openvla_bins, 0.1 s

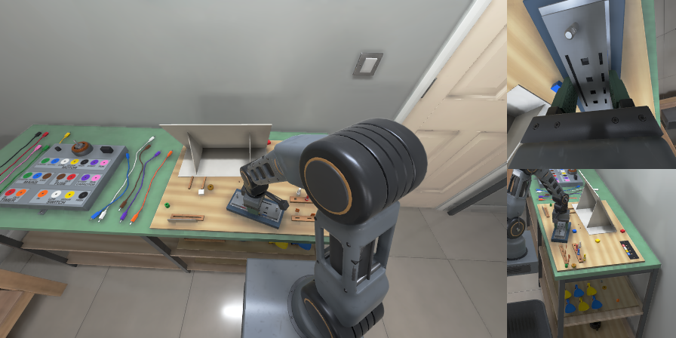R 10 126 684, 2 61 79, -37 74 -56, 51. Base. Head 2 50. Camera 661, 0 -64 -77

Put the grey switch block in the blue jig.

128 128 129 127 127 129 112 128 128 128 128 128
